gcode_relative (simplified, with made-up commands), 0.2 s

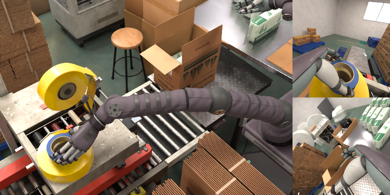R 542 -71 201, 54 75 -39, 66 -66 -36, 114, tips 15 -24 137, 21 109 141, 4 109 141, -13 110 136, -28 111 118. L 451 967 102, 54 50 -68, 60 -79 -11, 100, tips 15 15 140, 21 -96 141, 3 -103 141, -13 -101 136, -27 -99 120. Camera -317 1178 1157, 53 -42 -74, -62 -78 0

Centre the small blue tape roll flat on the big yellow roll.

T2 G91 G1 X0.5 Y-0.8 Z-3.9 A0.0 B0.0 C0.0 S85.1
